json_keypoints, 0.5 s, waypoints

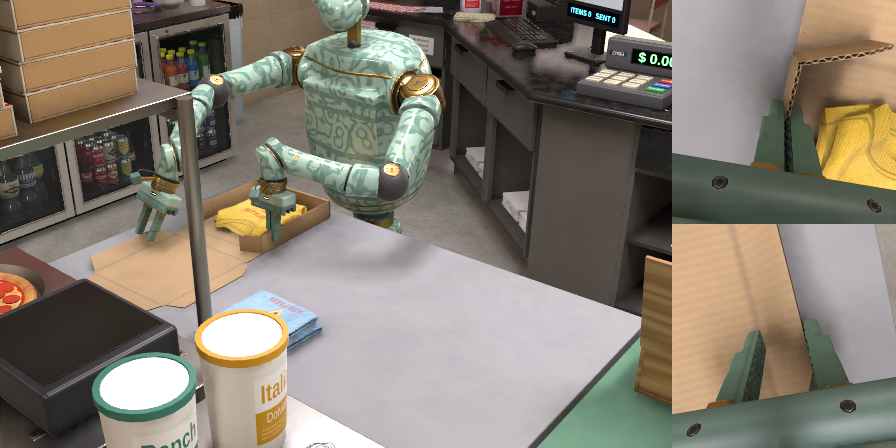R 725 -130 883, 46 -10 -88, 6 -99 14, 34. L 516 126 887, 7 2 -100, 9 -100 -1, 3. Base. Camera 1730 1556 1810, -64 -64 -43, -70 71 -1
{"right": {"points": [669.2, -118.3, 988.4, 723.3, -103.4, 879.0, 726.6, -156.5, 886.6]}, "left": {"points": [507.5, 123.6, 1006.8, 516.5, 114.4, 886.9, 514.6, 137.1, 887.2]}, "base": [0.0, 0.0, 0.000]}

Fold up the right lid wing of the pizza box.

{"right": {"points": [666.9, -117.7, 995.7, 720.8, -92.1, 888.5, 724.5, -142.6, 890.3]}, "left": {"points": [508.1, 122.9, 1006.5, 517.1, 112.2, 886.7, 515.1, 136.9, 886.9]}, "base": [0.0, -0.2, 0.000]}
